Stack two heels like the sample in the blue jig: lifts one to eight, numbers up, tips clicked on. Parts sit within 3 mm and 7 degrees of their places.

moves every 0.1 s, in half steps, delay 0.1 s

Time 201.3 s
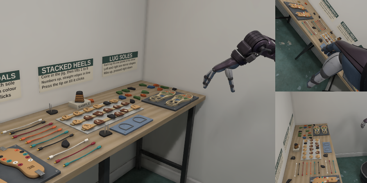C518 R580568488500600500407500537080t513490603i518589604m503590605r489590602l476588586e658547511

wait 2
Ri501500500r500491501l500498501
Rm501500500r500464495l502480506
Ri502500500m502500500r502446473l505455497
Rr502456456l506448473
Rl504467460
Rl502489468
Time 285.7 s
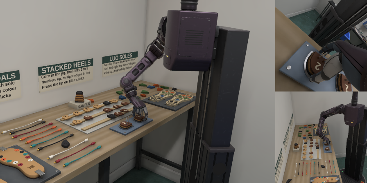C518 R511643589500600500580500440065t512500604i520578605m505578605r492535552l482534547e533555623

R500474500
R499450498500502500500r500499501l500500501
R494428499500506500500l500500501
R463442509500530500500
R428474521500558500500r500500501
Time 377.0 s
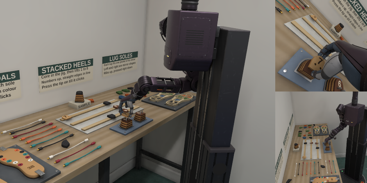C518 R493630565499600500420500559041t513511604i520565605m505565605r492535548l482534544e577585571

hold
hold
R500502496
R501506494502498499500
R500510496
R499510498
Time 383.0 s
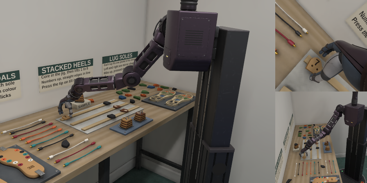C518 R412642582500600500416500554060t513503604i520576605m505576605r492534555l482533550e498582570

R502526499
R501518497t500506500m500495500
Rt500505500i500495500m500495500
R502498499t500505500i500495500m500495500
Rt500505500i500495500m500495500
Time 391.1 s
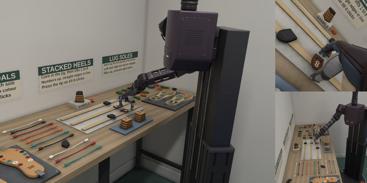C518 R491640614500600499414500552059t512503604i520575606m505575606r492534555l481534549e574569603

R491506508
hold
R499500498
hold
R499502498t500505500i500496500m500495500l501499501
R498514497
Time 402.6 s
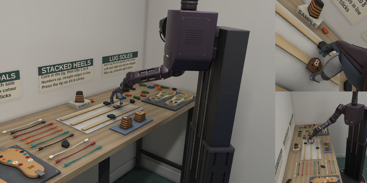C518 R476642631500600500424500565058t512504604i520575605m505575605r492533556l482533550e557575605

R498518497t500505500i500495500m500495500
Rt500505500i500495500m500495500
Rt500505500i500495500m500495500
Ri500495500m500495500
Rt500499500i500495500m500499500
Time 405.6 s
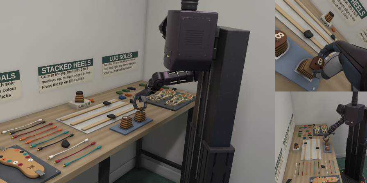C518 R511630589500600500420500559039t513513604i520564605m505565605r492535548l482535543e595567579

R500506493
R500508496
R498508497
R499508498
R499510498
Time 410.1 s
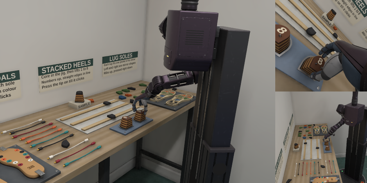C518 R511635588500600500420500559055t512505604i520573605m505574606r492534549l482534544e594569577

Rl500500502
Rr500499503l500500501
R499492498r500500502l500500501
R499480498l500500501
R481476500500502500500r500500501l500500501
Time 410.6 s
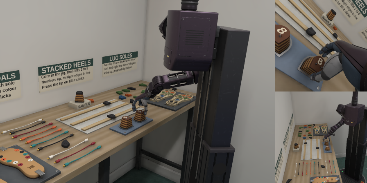C518 R511634588500600500420500559057t512504604i520574605m505574606r492534555l482533548e594569577

R454476502500506500500l500500501
R428488504500510500500l501500502e438552514
R407504505500514500500e415566507
R403522506502514499500
R404534505502514499500
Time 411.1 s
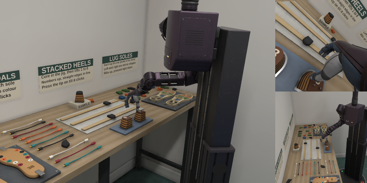C518 R497631589500600500424500565057t512504604i520574605m505574606r492534555l482533550e583578580

R413538504500514500500
R420536504500512500500
R438528503500508500500
R459518502500506500500
R479508501
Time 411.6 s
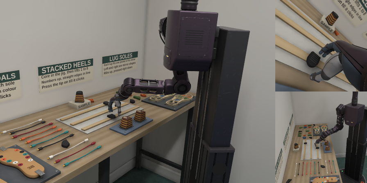C518 R475640591500600500432500573057t512504604i520574605m505574606r492534556l482533550e560591575

hold
R501500497
R501500497
Rt500501500i500498500m500499499
R499510498t500505500i500495500m500495499
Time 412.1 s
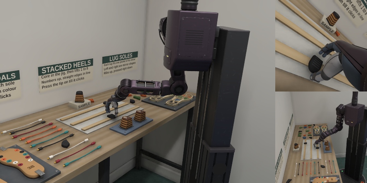C518 R473641591500600500433500574057t512504604i520574605m505574606r492534556l482533550e557592575

R501524497500502500500i500495500m500495500
R501522497t500505500i500495500m500495500e498500501
R501510497t500504500i500495500m500495500
R500502500t500504500i500495500m500495500
Rt500504500i500495500m500495500
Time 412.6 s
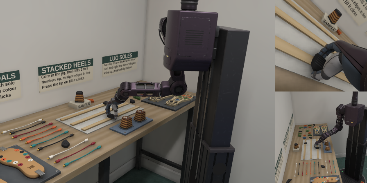C518 R473645591500600500433500575045t512510604i520568605m505568605r492534556l482533550e556592575

Rt501500500i500495500m500495500
Rt500502500i500499500m500499500
Rt501508499i499498499m500498499r500500499l500500499
Rt501514499i499497500m500497499r500500497l500500498
Ri499496500m500496499
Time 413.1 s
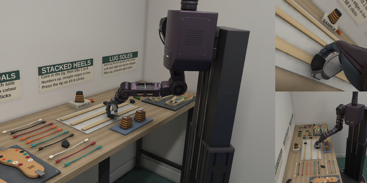C518 R473645591500600500433500575040t513511604i520564605m505564605r492534555l482533550e556592575

Rt500513498i500493499m500494498l501500498
R499492498m500493498r500500498l501500498
R501480497500498500500r500500498
R505470492500484500500m500494499r500500498l500500498
R509466485500464500500
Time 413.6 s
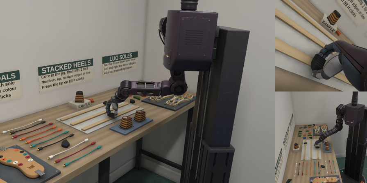C518 R473641591500600500430500571039t512512604i520564605m505564605r492534551l483533546e558591577

R516468476500444500500r500500498l500500498
R523474469500428500500
R526480465500418500500e526430611
R526480463500414500500r500501498l500501499e504414622
R525478461498414501500
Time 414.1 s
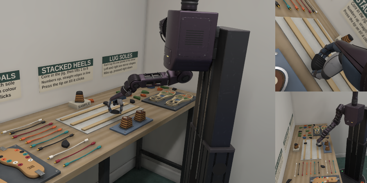C518 R478635584500600501402500522039t512512604i520564605m505564605r492533549l482533545e565580595

R525478461497412499500
R525482461499410498500
R525484461499412498500
R524488462497414499500t502513498r499501499l500501499
R525494464497414499500
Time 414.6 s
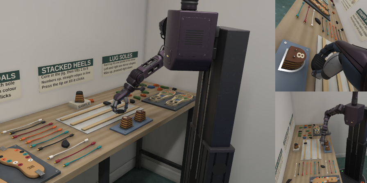C518 R486630574500600500417500444039t512512604i520564605m505564605r492534548l482534544e551555622

R523498472500420500500e398440521
R520498479502426499500e429466506
R519498477502428499500e450488498
R515498479500424500500
R510500482497416499500
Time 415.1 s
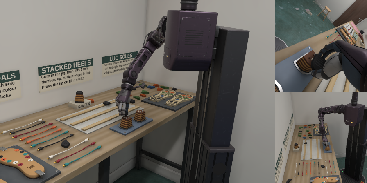C518 R492630567500600501481501402039t513512604i520564605m505564605r491535547l482535543e527543627

R507498484497412499500
R504498488498412501500
R504500491500414500500
R504500491502418499500
R503500493502428499500e460526473
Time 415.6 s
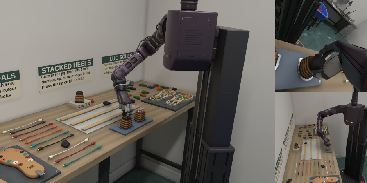C518 R493630564500600500556500417039t513512604i520564605m505564605r491535547l482535543e519553621

R502500496500442500500
R501500497500460500500
R501500497503476501500
R501500497503490501500e489498497
Rt500513498r500501500
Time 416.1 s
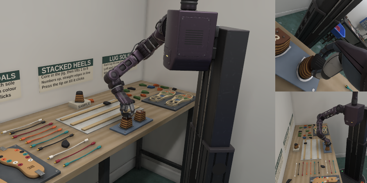C518 R493630564500600500580500440039t513512604i520564605m505564605r491535547l482535543e514556617

R502500499500500500500
hold
hold
R501502497
R501506497500502500500
R501508497
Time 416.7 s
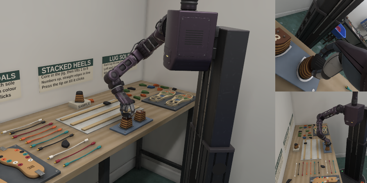C518 R494630564500600500581500441039t512512604i520564605m505564605r491536547l482535543e513556617

R502508499
R502508499
R501506497
hold
hold
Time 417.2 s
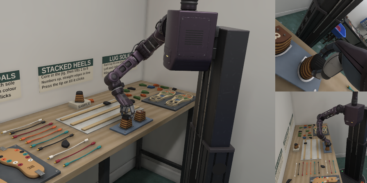C518 R494632564500600500580500440039t512512604i520564605m505564605r491536547l482535543e513557616

hold
Rt500506500i500497500m500497500
Rt499500500i500500501m500499500
Rt500498500i500502500m500502500
Rt500496500i500504500m500504500
Rt500496500i500505500m500505500
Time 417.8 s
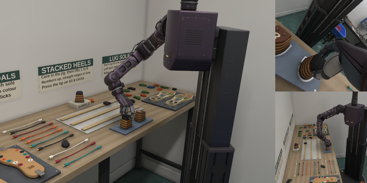C518 R494632564500600500580500440042t512510605i521565606m505565605r491536547l482535543e513557616

Rt500497500i500504500
Rt500499500r500499504l500500502
Rr500499503l500499503
Rt501501500r500498506l501498505
Ri499501500r500499504l500499503
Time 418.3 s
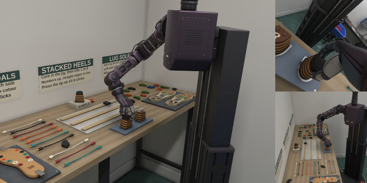C518 R494632564500600500580500440050t512507605i521570606m505570605r492535550l482535545e513557616

R499494498r500499504l500500502
R502486499l500500501
R493478504r500500502l500500501e492480510
R480478513l500500501e486476508
R474488516l500500501e488484503
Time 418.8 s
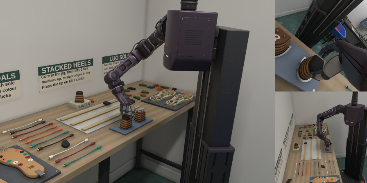C518 R493629565500600500580500440050t513508605i520571606m505570605r492534555l482534548e511554618

R481502512e490492499
R491512505e491500496
R497514499e493502497
R499514498e495502496
R500518500m500501500
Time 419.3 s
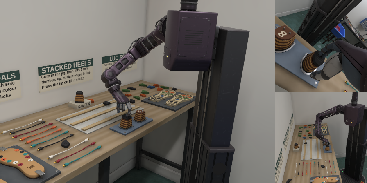C518 R489630567500600499580499440050t513508605i520571605m506570605r492534556l482533549e509553617

R500520500
R500524500
R500526500m499501502
R500526500
Ri501500501m499502502
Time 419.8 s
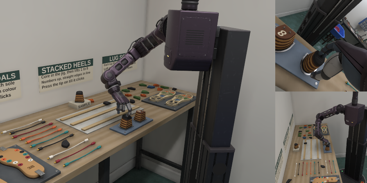C518 R489631567502600498580498440049t513508605i520571605m506570604r492534556l482533549e509553616

Ri501500501
Rm499503503
hold
R498518501t500497500i501505501m499508503
R498506501m499510503
R495496508506510506500t500497500i501506500m499510502
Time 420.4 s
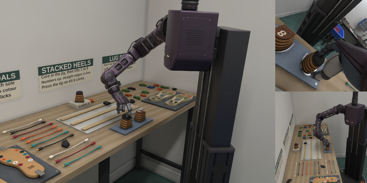C518 R489631567502600498580497440050t513508605i520570605m505569604r492534556l482533549e509553616

R493484519506526506500i500503500m499510502
R489482535505546509500i499500500m500507501
R482490551507564512500m501498499
R478500560513576513500i500498500m501495499
R474506565518582515500m500495499
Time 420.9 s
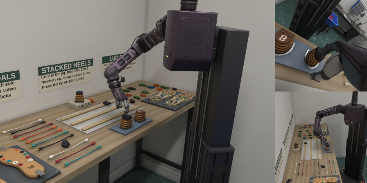C518 R486628575497600503558504418060t513505605i520575606m505580607r492534556l482533549e515546623

R473506566520582514500m500497499
R471504564522582510500
R470504563522582505500
R471506564520584502500
R470508565516582499500
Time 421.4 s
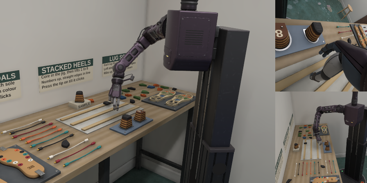C518 R479629594498597525485524404057t513505605i520574606m505574605r492534556l482533549e522535628

R468510567512584500500
R468512567506584499500
R470512570502584499500
R470514570498582504500
R473516571494582509500
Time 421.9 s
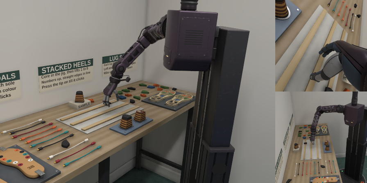C518 R471632612521594526424532444057t513505605i520574606m505574605r492534556l482533549e523535628

R473518571492584514500
R475520570492584521500
R476520568494582525500
R477522566496580528500
R480520559501572528500
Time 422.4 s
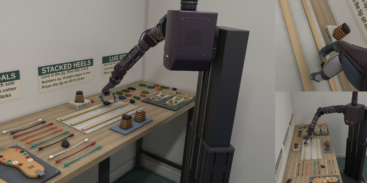C518 R463638633515599501403515519057t513505605i520574606m505574605r492534556l482533549e525543627

R484518550504560521500
R488512538504546514500
R492508521505532509500
R496504509503518505500
hold
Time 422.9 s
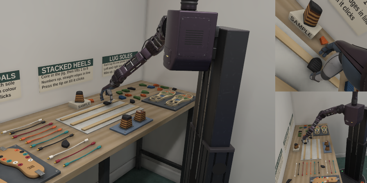C518 R459641643501600499418501558057t513505605i520574606m505574605r492534556l482533549e528551624

R502500499
hold
hold
R501514497t500505500i500497500m500495500l501499501
R501526497
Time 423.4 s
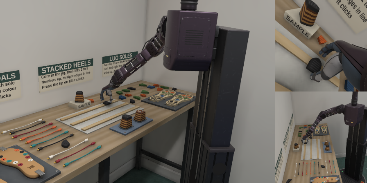C518 R459642644500600500420500560057t513505605i520574606m505574605r492534556l482533549e528553623

R501520497i500496500m500495500
R499504498t500504500i500496500m500495500
Rt500504500i500496500m500495500
Rt500504500i500496500m500495500
Rt500504500i500495500m500495500
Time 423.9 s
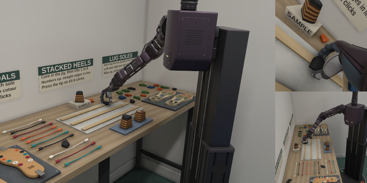C518 R459645644500600500420500560042t513512605i520568606m505565605r492534556l482533550e527556621

Rt500499500i500495500m501500500
Ri500494500m500501500
Rt500501500i500499500m500499500
Rt500507499i500498499m500496499r500500499
R501498497t501513499i499497499m500494499r500500497l500500498
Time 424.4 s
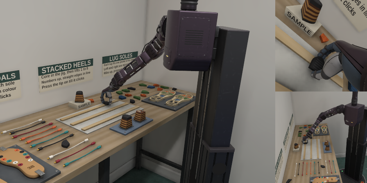C518 R459645644500600500420500560041t513510605i520563606m505565605r492534556l482533550e527556621

R501488497t500510499m500496499e495484508
R506476494t500510499i499495499m500495499l501500498
R523468476r500500498l501500498
R542466453r500500498
R557470437t501510499m500494499r500500498l500500498
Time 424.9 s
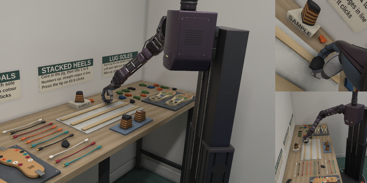C518 R462640641500600500420500560038t513513604i520563605m506564605r492534552l483533547e529551624

R567478426t501512498i500494499r500500498l500500498
R570484422t501513498m500493498r500500498
R571484421499498498500r500500498l500500498
R570484422r500501498l500501498
R570484422i499494499e509478506
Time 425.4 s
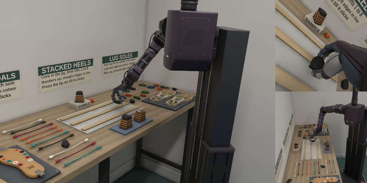C518 R480635622500600500420500560038t513513604i521563605m506564605r492533549l482533545e537540629

R570484422
R571484421
R571486424r500501499l500501499
R571488424
R565492430
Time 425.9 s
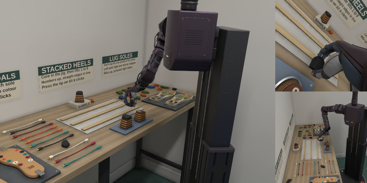C518 R499630601500600500420500560038t513513604i520563605m506563605r492535548l482534543e542539629

R557498437
R541502452t502513498r499501499
R523502469500498500500
R509500485
hold
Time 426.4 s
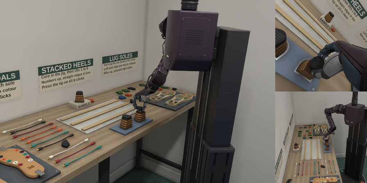C518 R511630589500600500419500559038t514513604i520563605m506563605r491536547l482535543e553547625

R499500498
hold
hold
R501504497
R502506496500498500500
R501508497
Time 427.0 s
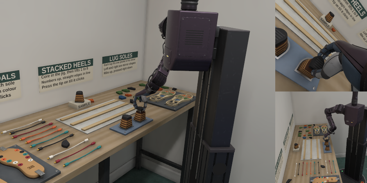C518 R511630589500600500419500559038t514513604i520563605m506563605r491536547l482535543e554548625

R501510497
R501508497t500513498
R499508498
hold
hold
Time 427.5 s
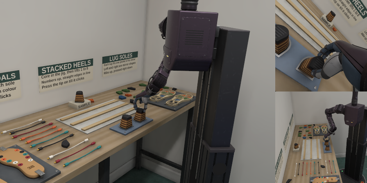C518 R511632588500600500419500558038t514513604i520563605m506563605r491536547l482535543e555549624

hold
Rt500506499i499497499m500497499
Rt501500500i500499500m500499500
Rt500498500i500502500m500502500
Rt500496500i500504500m500504500
Rt499495500i500507500m500507500r500500501l500500501
Rt499497500r501497503l500499504
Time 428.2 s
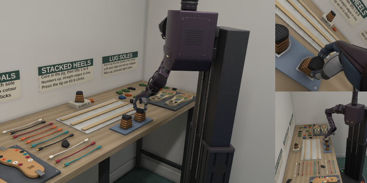C518 R511633588500600500419500558044t514509604i520566605m506566605r491536547l482535543e555549624

Rt499499500i500503500m500503500r500498505
Rr500499503
Rr500500502l501498503
Rt500501500r500501503l501499503
R499492498e488494503
R501482497r500501503
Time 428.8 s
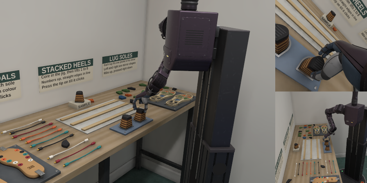C518 R511633588500600500419500558050t513507604i520570605m506571605r492534552l482532548e555549624

R508476490r500500502l500500501
R524480478
R533490473r500499501
R533502473
R522510479
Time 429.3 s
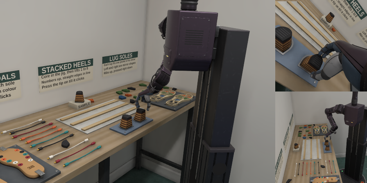C518 R516628585500600500419500558050t513508604i520570605m506571605r492534555l482532550e556548624

R508514490
R499516498
R499516498
R499522498m500501501
R499524498
